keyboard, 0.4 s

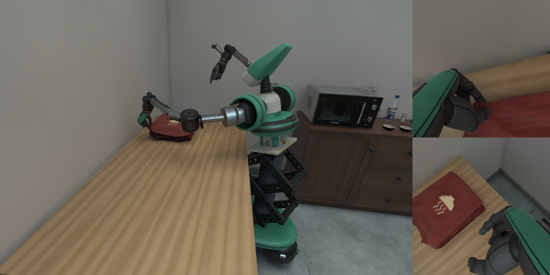R 57 268 1507, -26 73 -63, -33 54 77, 27, tips 15 18 124, 15 76 125, 6 43 74, -10 40 66, -21 39 59. L -353 556 1355, 33 86 38, 93 -36 2, 0, tips 15 -40 123, 16 -56 124, 6 -44 65, -10 -42 58, -22 -40 52. Base. Camera 1434, 2 42 91, 100 -4 0

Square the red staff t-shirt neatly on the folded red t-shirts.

L> a8 r1 j6 z13 thumb 0 10 2 index -1 -8 2 middle 0 1 4 ring 0 2 6 little -1 0 1
